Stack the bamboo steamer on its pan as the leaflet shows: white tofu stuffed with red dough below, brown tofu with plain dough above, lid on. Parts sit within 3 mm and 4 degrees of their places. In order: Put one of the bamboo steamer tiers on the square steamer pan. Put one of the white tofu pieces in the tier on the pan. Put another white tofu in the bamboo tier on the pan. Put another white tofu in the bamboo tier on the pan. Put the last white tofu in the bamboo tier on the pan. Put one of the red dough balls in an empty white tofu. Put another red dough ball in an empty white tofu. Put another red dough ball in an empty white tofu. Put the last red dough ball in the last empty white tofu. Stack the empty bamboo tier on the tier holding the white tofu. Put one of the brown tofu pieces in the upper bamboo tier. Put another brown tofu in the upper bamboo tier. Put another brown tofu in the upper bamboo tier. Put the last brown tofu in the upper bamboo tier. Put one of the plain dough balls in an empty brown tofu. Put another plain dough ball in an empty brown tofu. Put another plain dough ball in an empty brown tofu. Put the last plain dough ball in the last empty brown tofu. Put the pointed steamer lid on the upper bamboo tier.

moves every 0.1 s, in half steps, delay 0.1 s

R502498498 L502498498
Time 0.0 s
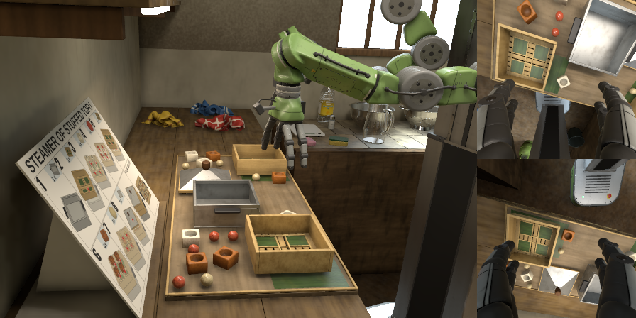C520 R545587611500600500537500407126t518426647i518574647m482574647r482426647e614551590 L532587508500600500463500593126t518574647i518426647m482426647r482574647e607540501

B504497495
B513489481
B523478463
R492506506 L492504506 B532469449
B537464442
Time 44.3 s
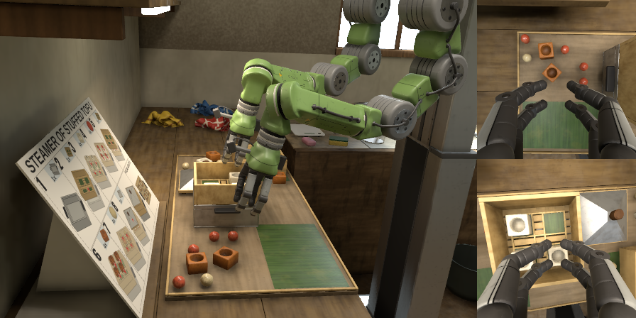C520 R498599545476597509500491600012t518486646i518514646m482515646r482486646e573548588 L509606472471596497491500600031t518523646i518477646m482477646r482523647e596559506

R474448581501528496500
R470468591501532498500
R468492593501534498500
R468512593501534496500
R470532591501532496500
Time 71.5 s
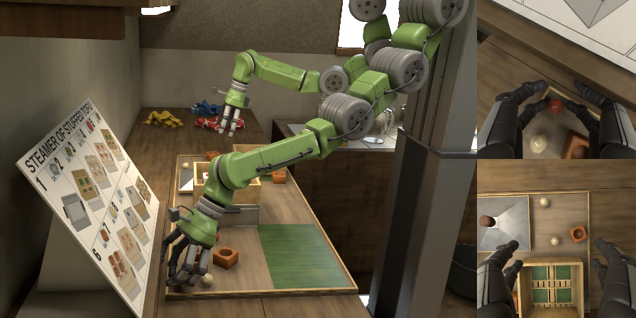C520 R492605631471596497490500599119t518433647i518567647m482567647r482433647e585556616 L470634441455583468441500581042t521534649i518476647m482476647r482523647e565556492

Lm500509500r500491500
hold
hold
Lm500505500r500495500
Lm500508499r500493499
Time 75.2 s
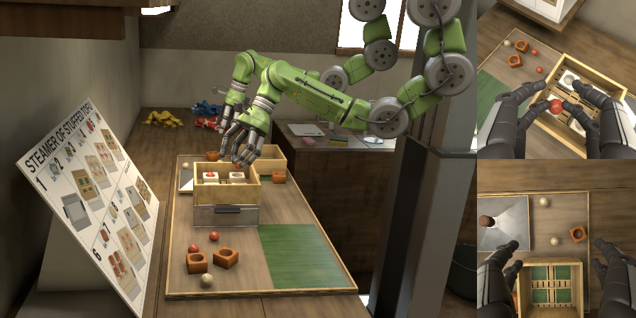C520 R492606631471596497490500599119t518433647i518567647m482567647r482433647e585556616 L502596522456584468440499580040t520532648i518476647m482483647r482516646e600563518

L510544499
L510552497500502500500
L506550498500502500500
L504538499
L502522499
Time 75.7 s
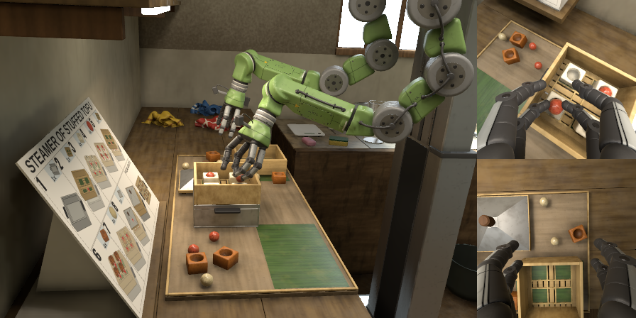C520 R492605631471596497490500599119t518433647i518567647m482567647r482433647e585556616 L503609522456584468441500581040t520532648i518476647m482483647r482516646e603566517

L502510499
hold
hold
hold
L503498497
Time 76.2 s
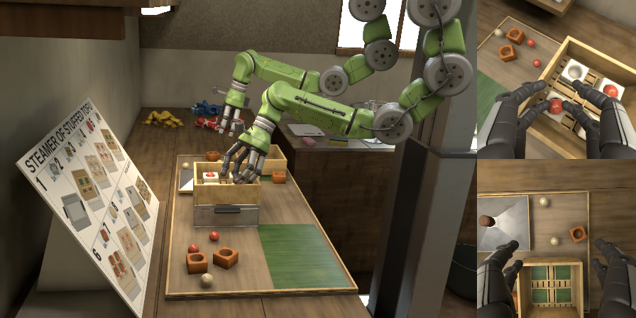C520 R492605631471596497490500599119t518433647i518567647m482567647r482433647e585556616 L503610522456584468441500581040t520532648i518476647m482483647r482516646e603566517

hold
hold
L502498499498500501500
hold
hold
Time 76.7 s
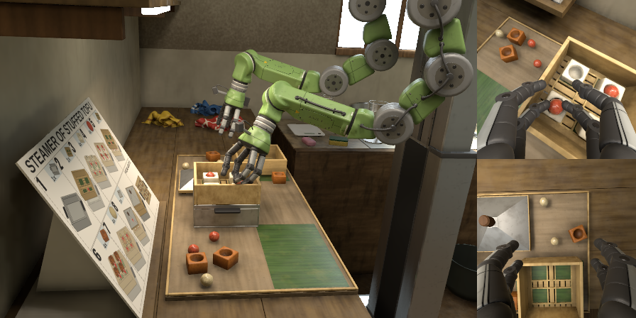C520 R492605631471596497490500599119t518433647i518567647m482567647r482433647e585556616 L503610522456584468441500581040t520532648i518476647m482483647r482516646e603566517

Lm500492500r500510500
Lm500489500r500510499
Lm500490499r500509498
Lm500493500r500508500
Lm500499500r500502501
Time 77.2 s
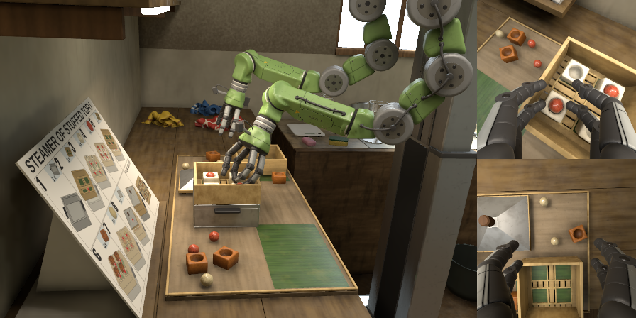C520 R492605631471596497490500599119t518433647i518567647m482567647r482433647e585556616 L503610522456584468441500581040t520532648i518476647m482473646r482526645e603566517

Lm500502500r500499501
Lm500503500r500497501
hold
hold
hold
L501484498
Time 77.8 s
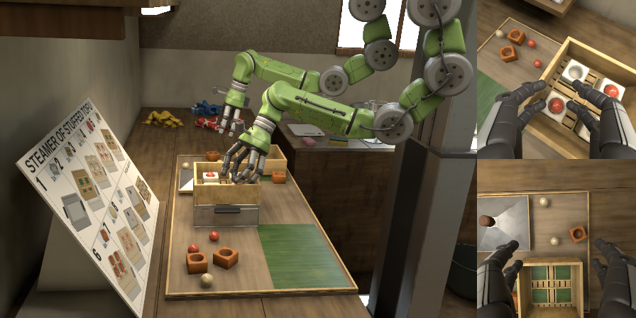C520 R492605631471596497490500599119t518433647i518567647m482567647r482433647e585556616 L503610522456584468441500581040t520532648i518476647m482476646r482525646e603566517

L500468494502500499500
L492458477505500495500
L482456461509500487500
L470474442514498482500
L462496425517498477500
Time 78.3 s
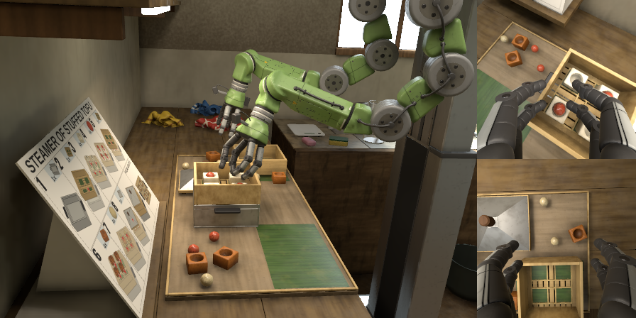C520 R492605631471596496490501599119t518433647i518567647m482567647r482433647e585556616 L499601514463589473441500581040t520532648i518476647m482476646r482525646e596562517

L458510418518498475500
L458520418518500475500
L465538429515500479500
L473554443512500484500
L483568459510500489500
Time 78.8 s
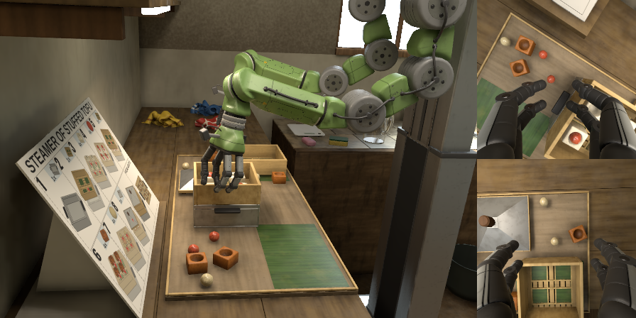C520 R492606631471596497490500599119t518433647i518567647m482567647r482433647e585556616 L489611495484598488441500581040t520532648i518476647m482476646r482525646e576556510

L489574472506498492500
L494564483
L498544492502500499500
L502522499
L502506501
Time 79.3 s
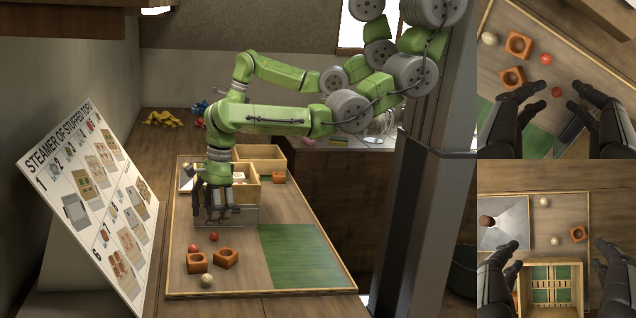C520 R492605631471596497490500599119t518433647i518567647m482567647r482433647e585556616 L487625490489599492440500580040t520532648i518476647m482476646r482525646e570557507

hold
hold
hold
hold
Lt499492498m500501500r500499500
Lt499490497i500509497m500508498r500492498
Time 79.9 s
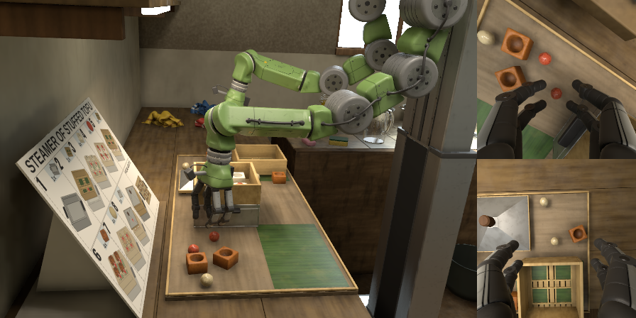C520 R492605631471596497490500599119t518433647i518567647m482567647r482433647e585556616 L487625490488599492440500580038t520530648i518476647m482476646r482524646e570557507

Lt499495499i500501500m500501500r500499500
Lt499496499i500505498m500505499r500495499
Lt500500501i500496501m500497501r500503501
hold
L502502499
L500522500498500501500
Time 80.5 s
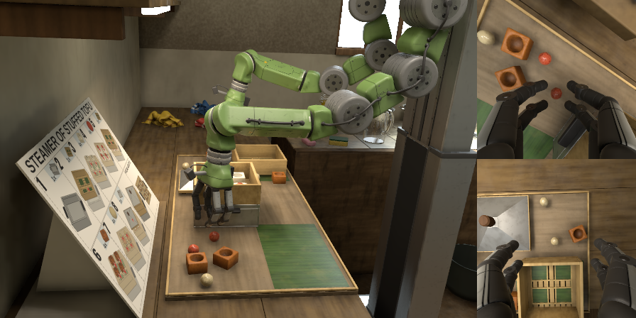C520 R492605631471596497490500599119t518433647i518567647m482567647r482433647e585556616 L487626490488599492440500580030t519524647i518477646m482477646r482523646e570557507

L500544500
L500546500
L502538501
L502520499
hold
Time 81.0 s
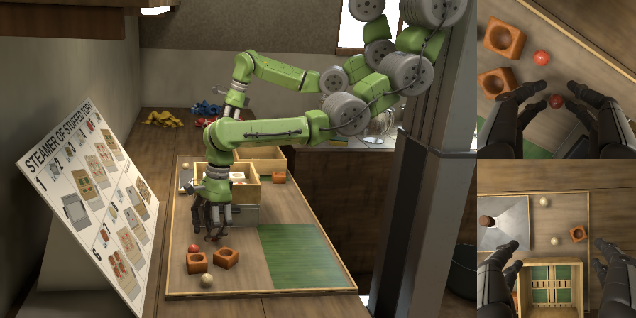C520 R492606631471596497490500599119t518433647i518567647m482567647r482433647e585556616 L486636490488599491440500580031t519524647i518477646m482477646r482523646e569559507

hold
L502498501
hold
hold
Lm500508500r500492500
hold
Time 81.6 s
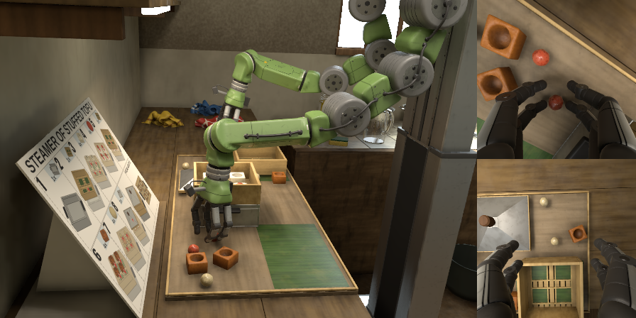C520 R492605631471596497490500599119t518433647i518567647m482567647r482433647e585556616 L487636490488599491440500580031t519524647i518477646m482478646r482522647e569559507

hold
Lm500504500r500495500
Lm500507499r500493499
Lm500510499r500490499
Lm500512498r500488497
Lm500514496r500486496
Lm500516494r500485494
